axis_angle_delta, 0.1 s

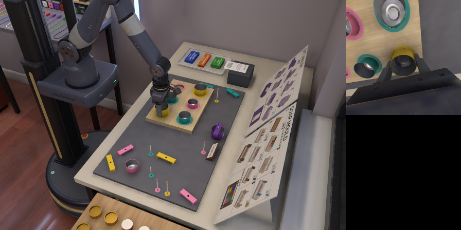R 465 5 56, 1 0 -100, 8 -100 0, 59. Base. Camera 915 -949 971, -29 69 -67, 92 38 0

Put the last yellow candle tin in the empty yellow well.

position: 0.0 0.0 -0.5; gripper: 5.5
base: 0.0 0.0 0.0
